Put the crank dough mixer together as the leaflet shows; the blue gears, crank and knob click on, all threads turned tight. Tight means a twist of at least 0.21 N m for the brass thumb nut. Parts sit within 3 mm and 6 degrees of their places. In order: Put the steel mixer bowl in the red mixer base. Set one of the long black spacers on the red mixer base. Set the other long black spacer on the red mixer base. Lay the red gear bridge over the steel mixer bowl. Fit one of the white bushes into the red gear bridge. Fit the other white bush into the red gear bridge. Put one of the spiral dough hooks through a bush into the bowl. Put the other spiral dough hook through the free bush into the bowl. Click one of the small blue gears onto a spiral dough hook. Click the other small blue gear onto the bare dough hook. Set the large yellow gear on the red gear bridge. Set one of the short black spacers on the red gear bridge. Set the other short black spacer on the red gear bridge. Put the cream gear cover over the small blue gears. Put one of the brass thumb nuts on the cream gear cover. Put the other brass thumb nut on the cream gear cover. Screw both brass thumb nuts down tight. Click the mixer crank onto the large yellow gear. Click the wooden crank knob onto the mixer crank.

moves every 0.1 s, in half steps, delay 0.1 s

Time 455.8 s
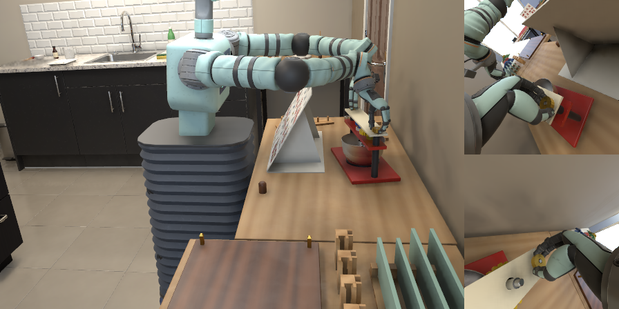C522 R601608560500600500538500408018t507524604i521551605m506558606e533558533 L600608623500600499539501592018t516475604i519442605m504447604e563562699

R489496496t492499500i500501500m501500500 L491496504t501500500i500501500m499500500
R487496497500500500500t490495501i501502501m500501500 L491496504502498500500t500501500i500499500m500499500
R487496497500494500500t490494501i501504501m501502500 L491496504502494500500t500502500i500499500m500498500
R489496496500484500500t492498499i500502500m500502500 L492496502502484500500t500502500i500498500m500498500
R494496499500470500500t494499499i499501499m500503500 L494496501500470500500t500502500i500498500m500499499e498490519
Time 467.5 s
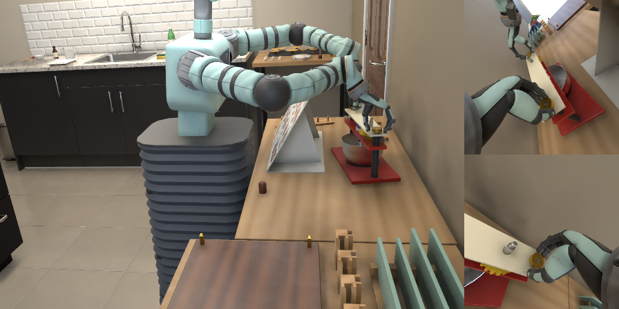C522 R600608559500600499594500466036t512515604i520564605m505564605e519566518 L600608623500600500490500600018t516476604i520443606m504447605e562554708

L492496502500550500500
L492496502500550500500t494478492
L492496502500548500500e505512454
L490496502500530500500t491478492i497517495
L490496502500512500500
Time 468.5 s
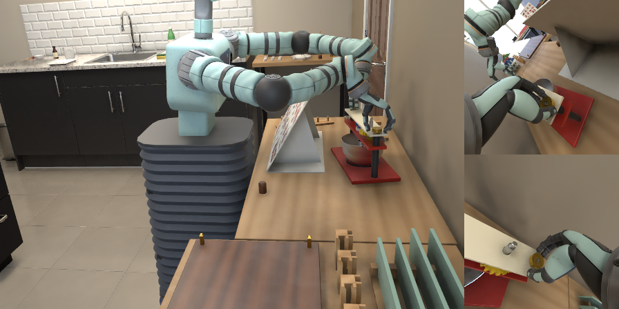C522 R600608559500600499594500466036t512515604i520564605m505564605e519565518 L600608623500600500539500592017t520475604i520443606m503450605e564560698

R472446485500494500500 L489496504502480500500t500501500m500499500
R453440469500490500500 L489496504502474500500t500502500i499498500m500498500
R433452452500484500500 L490496502500472500500t500502500i499498500m501498500
R421468441500478500500 L492494502500474500500t499506500i499495499m501493499
R415476434500476500500 L492480502500484500500t496509500i500492499m502487499
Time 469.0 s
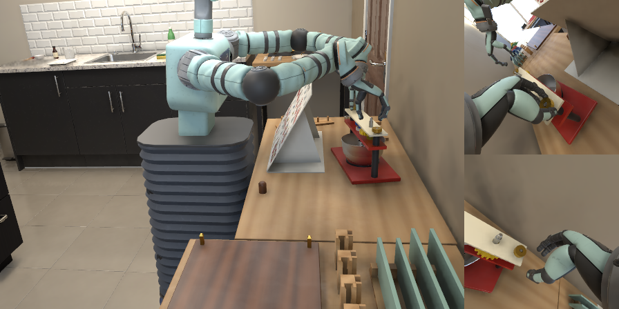C522 R591596552500600499596500473039t512513604i520565605m505566605e509558511 L599608623500600500520500598022t520478604i520441606m502446605e563558704

R415478434500476502500 L497464505t494508500i500494499m502487499
R420478437500478502500 L502458518500490500500m503492500
R424480440500478502500 L506462531500480500500t496503500m502498500e493470528
R435482450500480502500 L508478537500474500500e489470535
R447484462500486502500 L506494540500468500500t498501500
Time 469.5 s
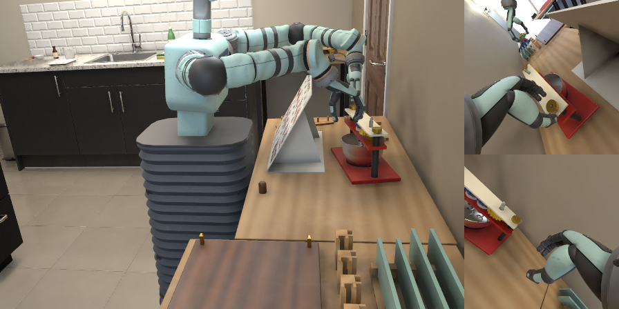C522 R569590534501600500600499495039t512513604i520565605m505566605e479547501 L599600626500600500505500600041t515486604i520434605m505433605e562552709

R461488471500490500500 L504502540500464500500i500501500
R474492481500494500500 L506504540500464500500
L506504538500464500500
R496496499 L506504538500464500500
L506504540500466500500
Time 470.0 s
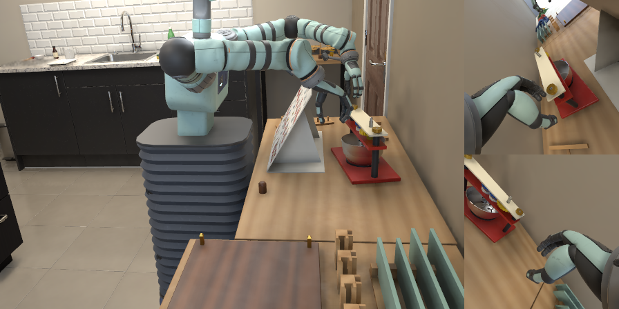C522 R560588527501600500600499504039t512513604i520565605m505566605e467538502 L601600636500600500473500596041t513487604i520435605m505434605e557547720

L506502538500466500500
L504504538500464500500
L504504540502464500500
L506504540502464500500
R498496502500498500500 L505504536500468500500
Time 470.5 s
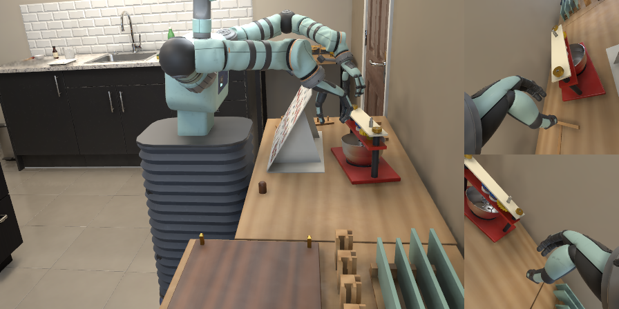C522 R560588527500600500600500504039t512513604i520565605m505566605e466537502 L603602647500600500442500582041t513487604i520435605m505434605e553541727

L502500520500480500500e495490507
Le500492498
R498498500 L498498502
hold
hold
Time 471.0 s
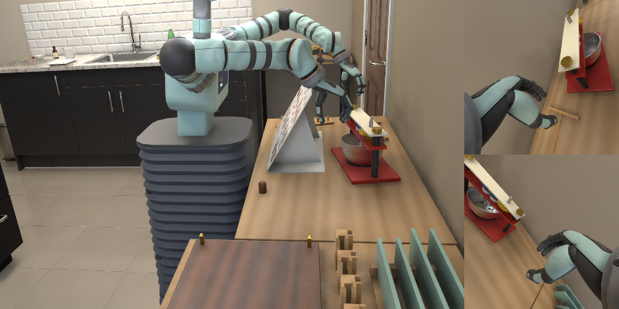C522 R560588527500600500600500504039t512513604i520565605m505566605e467538502 L604603651500600500430500571041t513487604i520435605m505434605e551539729

hold
L501500516500484500500
L504504532500470500500
L506506540500464500500
L509506543500464498500
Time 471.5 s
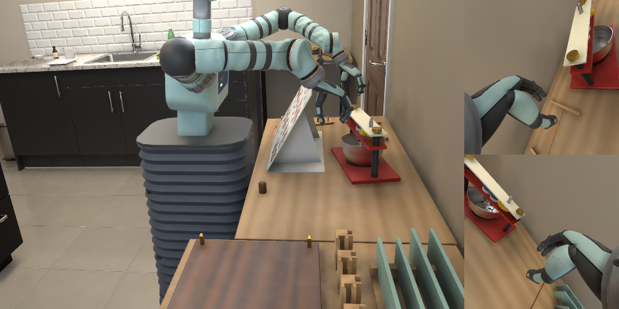C522 R560588527500600500600500504039t512513604i520565605m505566605e467538502 L605604656500600500420500560041t513487604i520435605m505434605e550538730

L509508545500464498500
L510510547500464500500
L512512547500464500500
L511512545500464500500
L511514545502466500500
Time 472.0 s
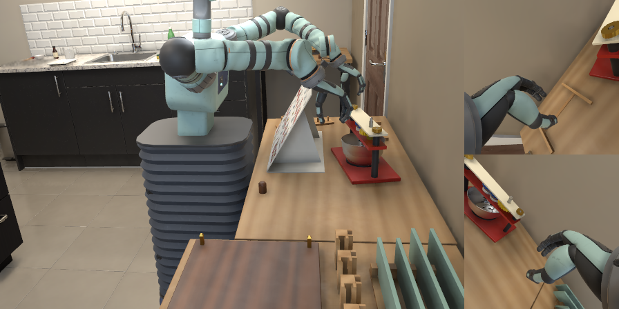C522 R560588527500600500600500504039t512513604i520565605m505566605e467538502 L609607668500600500404500530041t513487604i520435605m505434605e548539734

L511516545502464500500
L511516543500464500500e502500498
L510516541500464500500
L508516539502464500500
L508518537502466500500
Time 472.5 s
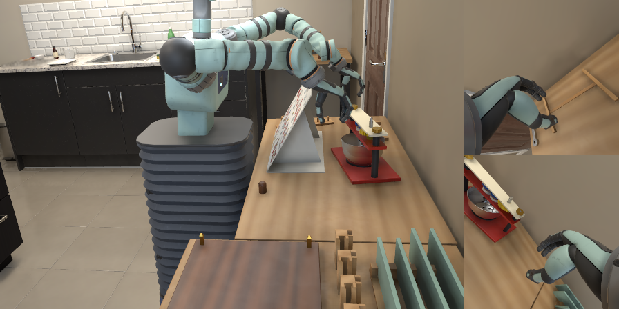C522 R560588527500600500600500504039t512513604i520565605m505566605e467537502 L612613679500600500400500496041t513487604i520435605m505434605e548539734

L508518537500466500500
L506516538500464500500
L506516538500464500500
L507518535500464500500
L507518535502464500500
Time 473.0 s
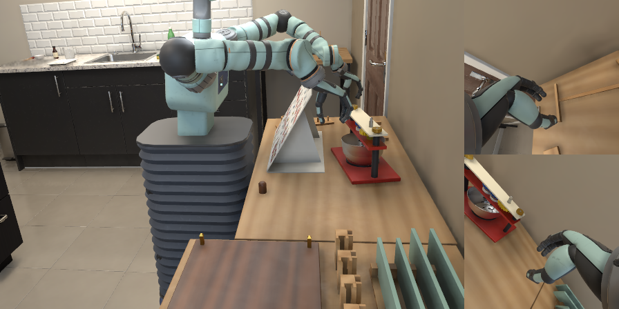C522 R560588527500600500600500504039t512513604i520565605m505566605e467538502 L615618689499600500407499463041t513487604i520435605m505434605e549542733

L505518536502466500500
L507516535500466498500
L508514537500464498500
L508516537500464500500
L508516537502464500500e514506479
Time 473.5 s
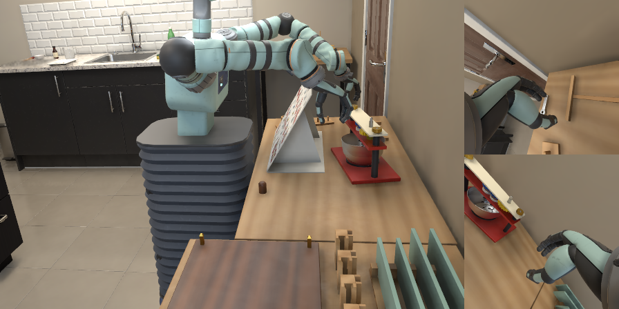C522 R560588527500600500600500504039t512513604i520565605m505566605e467537502 L617623699500600500425500433041t513487604i520435605m505434605e551545731

L507516535502464500500
L509514535500466500500
L510512537500466500500
L508514537500464500500
L508514537500464500500
